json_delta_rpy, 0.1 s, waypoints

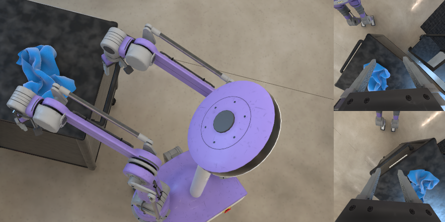R 413 64 1136, 1 1 -100, -3 100 0, 50. L 367 401 1159, 0 0 -100, 0 100 0, 80. Camera -129 363 2676, 19 -24 -95, -53 -84 10

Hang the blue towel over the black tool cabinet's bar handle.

{"right": {"position": {"x": 16.4, "y": 37.0, "z": -18.9}, "rotation": {"roll": 1.4, "pitch": -4.1, "yaw": 9.0}}, "left": {"position": {"x": 0.1, "y": 0.3, "z": -0.1}}}
